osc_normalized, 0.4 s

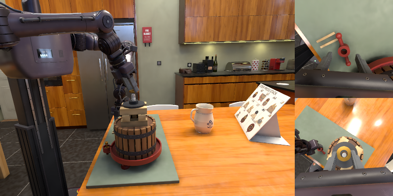R 507 85 1130, 18 42 -89, 91 -41 -1, 38. L 340 221 863, 0 0 -100, 100 -7 0, 64. Base. Camera 854 -511 1265, -41 88 -25, 91 41 -3

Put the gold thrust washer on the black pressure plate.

[-0.009, -0.024, -0.085, 0.000, 0.000, -0.017, 0.49, 0.000, 0.000, 0.000, 0.000, 0.000, 0.000, -0.16, 0.000, 0.000, 0.000]
